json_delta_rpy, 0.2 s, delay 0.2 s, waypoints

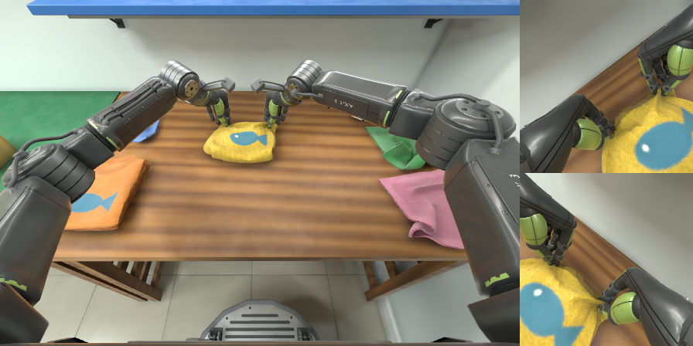R 655 -31 40, -3 17 -99, 98 22 0, 0, tips 16 38 125, 22 52 126, 8 51 126, -13 47 121, -28 49 109. L 655 105 42, -3 -18 -98, -98 20 -1, 0, tips 15 -42 124, 21 -50 125, 6 -50 126, -13 -47 122, -28 -49 109. Base. Head 0 52. Camera 99 0 488, 62 0 -78, 0 -100 0

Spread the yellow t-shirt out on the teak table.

{"right": {"position": {"x": -2.7, "y": -0.1, "z": 0.4}, "thumb": {"thumb_x": 5.2, "thumb_y": 42.5, "thumb_z": -24.7}, "index": {"index_x": -3.7, "index_y": -25.5, "index_z": -13.1}, "middle": {"middle_x": -3.6, "middle_y": -12.7, "middle_z": -7.0}, "ring": {"ring_x": 0.0, "ring_y": -0.1, "ring_z": 0.0}, "little": {"little_x": 0.0, "little_y": 0.9, "little_z": -0.1}}, "left": {"position": {"x": -3.1, "y": 1.1, "z": -0.5}, "rotation": {"roll": 0.2, "pitch": -0.3, "yaw": -0.2}, "thumb": {"thumb_x": 6.1, "thumb_y": -39.7, "thumb_z": -24.6}, "index": {"index_x": -2.3, "index_y": 23.5, "index_z": -11.5}, "middle": {"middle_x": -1.2, "middle_y": 13.2, "middle_z": -7.3}, "ring": {"ring_x": 0.0, "ring_y": -0.2, "ring_z": 0.0}, "little": {"little_x": 0.2, "little_y": -0.7, "little_z": 0.0}}, "base": {"forward": -0.1, "left": 0.4, "turn_left": 0.0}, "head": {"pan": 0.1, "tilt": 0.0}}
